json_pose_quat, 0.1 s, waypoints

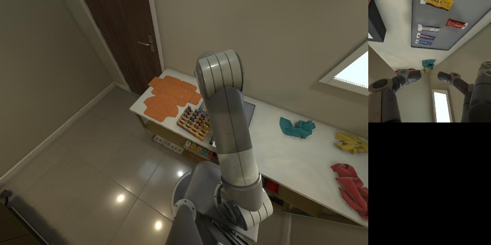R 625 133 1037, 22 -70 -68, 98 18 12, 35, tips 0 -31 158, 30 121 160, 0 28 160, -30 124 157. Base. Camera 1 184 1659, 45 21 -87, 41 -91 0
{"arm": {"position": [0.625, 0.133, 1.037], "rotation": [0.341, 0.603, 0.690, -0.212], "gripper": 0.035, "thumb": [0.000, -0.031, 0.158], "index": [0.030, 0.121, 0.160], "middle": [0.000, 0.028, 0.160], "ring": [-0.030, 0.124, 0.157]}, "base": [0.000, 0.000, 0.000]}

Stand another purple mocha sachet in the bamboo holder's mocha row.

{"arm": {"position": [0.650, 0.110, 0.995], "rotation": [0.286, 0.814, 0.500, -0.079], "gripper": 0.036, "index": [0.030, 0.126, 0.156]}}
